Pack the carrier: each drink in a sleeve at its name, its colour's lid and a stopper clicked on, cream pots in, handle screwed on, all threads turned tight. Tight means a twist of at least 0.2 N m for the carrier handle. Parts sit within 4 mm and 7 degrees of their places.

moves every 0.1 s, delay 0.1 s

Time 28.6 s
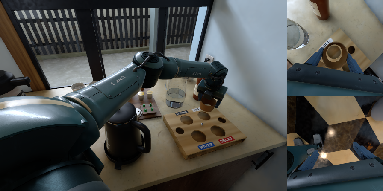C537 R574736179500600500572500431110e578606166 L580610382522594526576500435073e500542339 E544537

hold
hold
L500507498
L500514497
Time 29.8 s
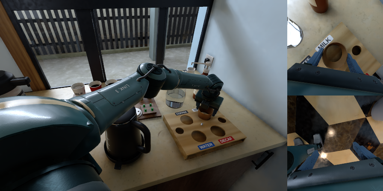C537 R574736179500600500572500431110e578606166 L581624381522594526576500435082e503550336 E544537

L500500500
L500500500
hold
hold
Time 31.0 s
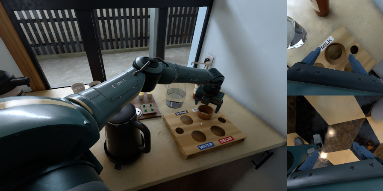C537 R574736179500600500572500431110e578606166 L578614381522594526576500435094e496542341 E544537

L452491513499497501500e455486518
L446496515499496501500e451489515
L444500516499495501500
L444501516498494501500
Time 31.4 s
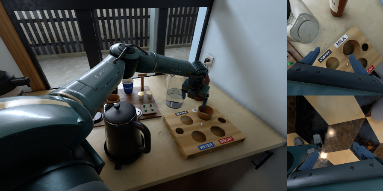C537 R574736179500600500572500431110e578606166 L554611388520594527580500440094e476537348 E544537

L444501515498494501500
L444502516499495501500
L444502516499495501500
L444502515499495501500
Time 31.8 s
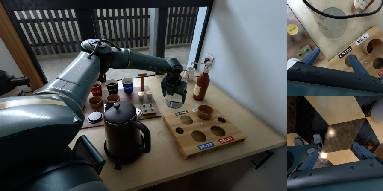C537 R574736179500600500572500431110e578606166 L533611394517595527584500446094e456537349 E544537

L444502515499494501500
L444502516499494501500
L445502516499495500500e466500492
L445501515499495500500
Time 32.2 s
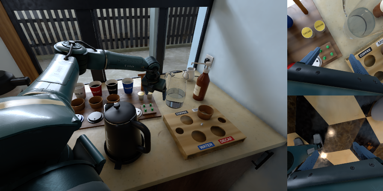C537 R574736179500600500572500431110e578606166 L506612401514595527589500454094e439537345 E544537

L444501515499494501500
L444502515499494501500
L444502516499495501500
L444502516499495501500
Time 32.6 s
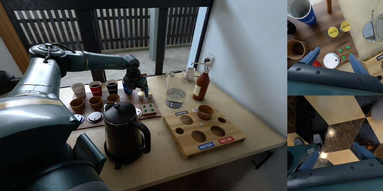C537 R574736179500600500572500431110e578606166 L486613406511596526592500461094e427539340 E544537

L444503515499494501500
L446505515499495500500
L451508514499496500500
L458512512
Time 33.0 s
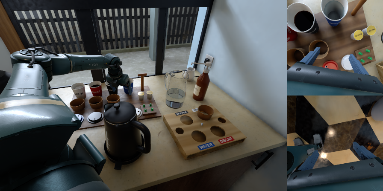C537 R574736179500600500572500431110e578606166 L460615414509596525595499468094e420541337 E544537

L473513508500498501500
L486513504
L496508501
L499503500500500500500
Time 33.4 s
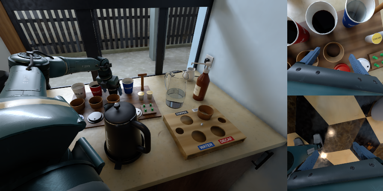C537 R574736179500600500572500431110e578606166 L452620416508597525595500469094e420542336 E544537

hold
hold
hold
L500507500
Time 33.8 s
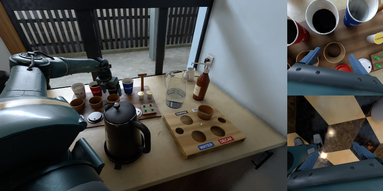C537 R574736179500600500572500431110e578606166 L452620416508597525595500469094e420542336 E544537

L500515500500500500497
L500521500
L500522500500500500497
L499519500
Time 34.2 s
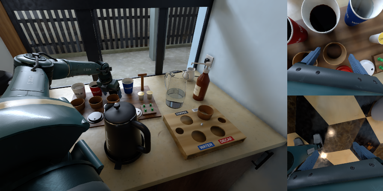C537 R574736179500600500572500431110e578606166 L452627415508597525595500469088e422544338 E544537

L500514500500500500497
L500507500
L500502500500500500497
L500500500
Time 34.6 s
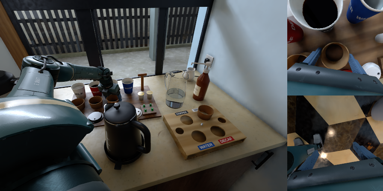C537 R574736179500600500572500431110e578606166 L452632415508597525595500470081e424545339 E544537

L500500500500500500497
hold
hold
L501493499
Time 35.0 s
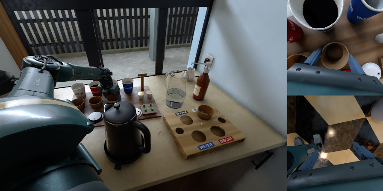C537 R574736179500600500572500431110e578606166 L452632416508597525595500470079e424545339 E544537

L503486498500500500497e495492499
L512480495500498500496
L525478490500496500509
L537481485499491500497
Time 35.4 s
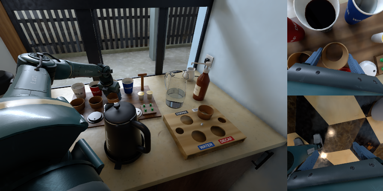C537 R574736179500600500572500431110e578606166 L456625414508597525596500471077e422542338 E544537

L545486482499486500500
L549490480500483500500
L550493479500481500496
L549494479499481500509
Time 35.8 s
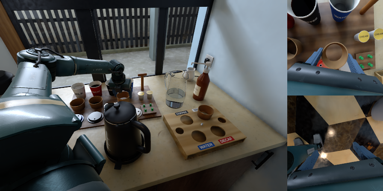C537 R574736179500600500572500431110e578606166 L475619406502596526600500491076e427540341 E544537

L549495480499481500497e530492512
L550495479500481500496e536490513
L549494479500481500509e538493512
L548494479499482500497e540495510
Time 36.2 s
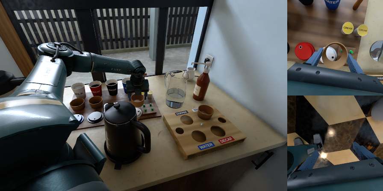C537 R574736179500600500572500431110e578606166 L495617398494596526598501519074e441536346 E544537

L549495479499482499500
L550495479500481499509
L549495479500481500509
L549494479500482500500
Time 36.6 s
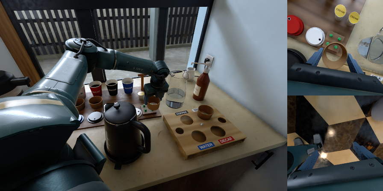C537 R574736179500600500572500431110e578606166 L516615389488597523589500545074e460535349 E544537

L549494479500482500500
L549495478500482500500
L549495479500482499500
L545495481500486499500
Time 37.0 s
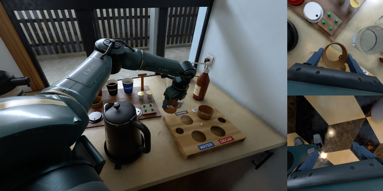C537 R574736179500600500572500431110e578606166 L540612379482597519572500569074e481537346 E544537

L539496483500490500500
L528497488500495500500
L518498493500498500500
L508499497
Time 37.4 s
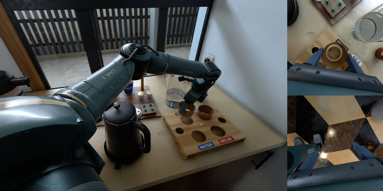C537 R574736179500600500572500431110e578606166 L552611374480597517565500576074e494538342 E544537

hold
hold
hold
hold
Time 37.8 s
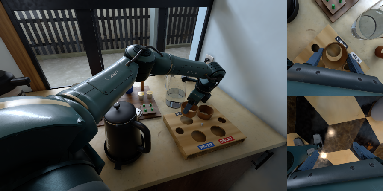C537 R574736179500600500572500431110e578606166 L553611373480597517565500576074e495538342 E544537

L501506500
L501514499500499499500
L500522499
L499525500
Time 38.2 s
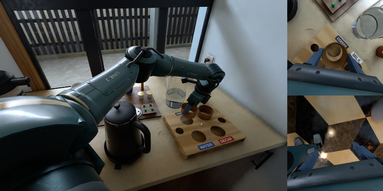C537 R574736179500600500572500431110e578606166 L553616373481597516564500577074e495541341 E544537

L500522500
L500516500
L500510501
L500506501500500500517
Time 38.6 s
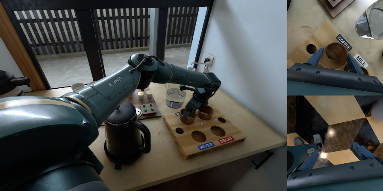C537 R574736179500600500572500431110e578606166 L553623373481597517564500577074e497545341 E544537

L500504500
hold
hold
hold
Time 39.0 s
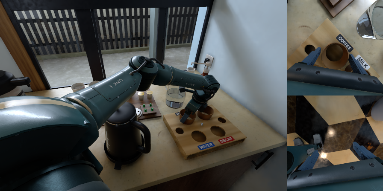C537 R574736179500600500572500431110e578606166 L553624373481597516564500577091e497546340 E544537

hold
L501500500
hold
hold
